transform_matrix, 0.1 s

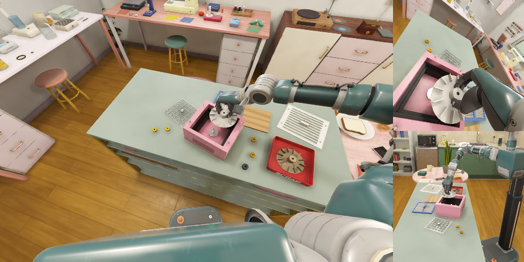R 515 -167 170, 1 0 -100, 76 65 1, 23, tips 15 28 124, 24 65 125, 6 67 125, -10 43 55, -22 41 51. Base. Head -5 58. Camera 122 -10 669, 53 -4 -85, -9 -100 0
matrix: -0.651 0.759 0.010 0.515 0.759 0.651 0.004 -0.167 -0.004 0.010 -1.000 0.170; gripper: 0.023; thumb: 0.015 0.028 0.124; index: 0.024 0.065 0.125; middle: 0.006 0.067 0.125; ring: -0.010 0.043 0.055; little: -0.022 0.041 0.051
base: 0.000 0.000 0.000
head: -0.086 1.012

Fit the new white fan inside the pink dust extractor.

matrix: -0.650 0.760 0.009 0.507 0.760 0.650 0.007 -0.139 0.000 0.011 -1.000 0.161; gripper: 0.009; thumb: 0.016 0.038 0.121; index: 0.023 0.060 0.124; middle: 0.006 0.062 0.123; ring: -0.010 0.044 0.055
head: -0.084 1.009
